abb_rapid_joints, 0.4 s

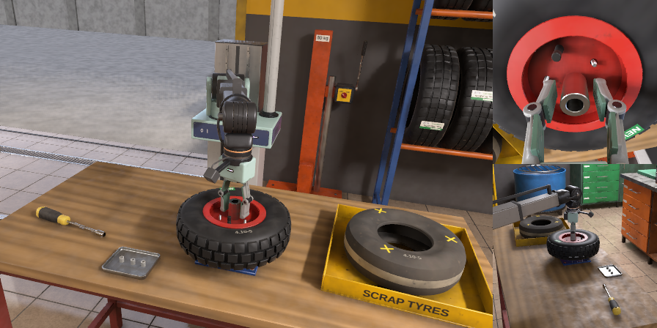R joints -17 97 182 182 0 -97 37, 831 241 129, 0 0 -100, -33 -94 0, 44. Torso joints 566. Base. Camera 1614 427 586, -90 -19 -39, -23 97 5
MoveAbsJ [-17.2,97.0,181.9,181.9,-0.1,-97.1,36.7], vmax, fine, tool0;
g_MoveTo 44.3;
Set_torso [565.8];
Set_base [0.0,0.0,0.0];

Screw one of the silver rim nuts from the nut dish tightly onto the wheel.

MoveAbsJ [-16.7,100.3,186.6,186.6,-0.1,-100.4,26.5], vmax, fine, tool0;
